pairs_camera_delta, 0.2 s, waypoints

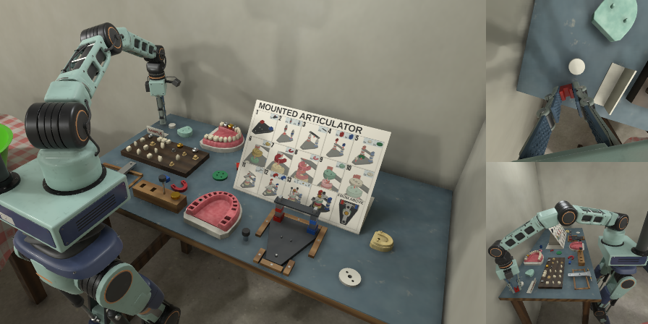R -347 -190 1556, 0 83 56, 11 56 -82, 23. Base. Camera 1586, 1 -83 -56

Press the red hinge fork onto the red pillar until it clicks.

position x=+9 y=-14 z=-24 rotation rx=+0.0 ry=+0.8 rz=+0.6 grip=-9 | base forward=+0 left=+0 turn_left=+0.0
